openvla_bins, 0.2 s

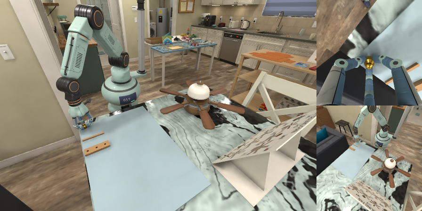R -420 114 803, 0 83 56, 70 40 -59, 20, tips 0 -18 146, 16 9 146, -16 9 146. Base. Camera 574, 0 -82 -57

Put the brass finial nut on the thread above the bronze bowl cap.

128 122 124 128 128 128 10 128 128 128 128 128 128 128 128 128 128 128 128
